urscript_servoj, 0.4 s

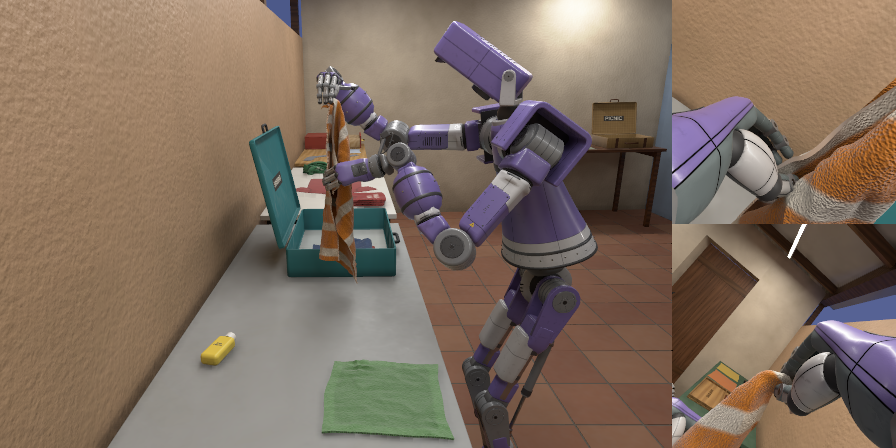R joints 96 17 -13 58 105 -93 -47, 544 -68 627, 6 71 -70, -3 71 71, 0, tips 16 46 121, 19 61 126, 4 57 124, -13 52 122. L joints 50 13 -34 124 2 -80 103, 537 -8 416, 53 -74 -42, -82 -58 0, 20, tips 15 -29 124, 21 -65 126, 4 -64 126, -12 -65 122. Torso joints 506. Base. Camera 475 1388 683, 4 -96 -28, -100 -3 -2
servoj([1.6797, 0.2976, -0.2331, 1.0065, 1.8309, -1.6231, -0.8219]) # right
rq_move(255) # right
set_thumb([0.016, 0.046, 0.121]) # right
set_index([0.019, 0.061, 0.126]) # right
set_middle([0.004, 0.057, 0.124]) # right
set_ring([-0.013, 0.052, 0.122]) # right
servoj([0.8729, 0.2339, -0.5861, 2.1575, 0.0435, -1.3901, 1.7993]) # left
rq_move(202) # left
set_thumb([0.015, -0.029, 0.124]) # left
set_index([0.021, -0.065, 0.126]) # left
set_middle([0.004, -0.064, 0.126]) # left
set_ring([-0.012, -0.065, 0.122]) # left
set_torso([0.506])
set_base([0.000, 0.000, 0.0000])

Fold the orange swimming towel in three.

set_thumb([0.019, 0.070, 0.108]) # right
set_index([0.020, 0.038, 0.116]) # right
set_middle([0.005, 0.049, 0.120]) # right
servoj([0.8740, 0.2297, -0.5892, 2.1542, 0.0392, -1.3896, 1.7999]) # left
rq_move(226) # left
set_thumb([0.015, -0.034, 0.123]) # left
set_index([0.021, -0.060, 0.125]) # left
set_middle([0.004, -0.062, 0.125]) # left
set_ring([-0.012, -0.060, 0.122]) # left
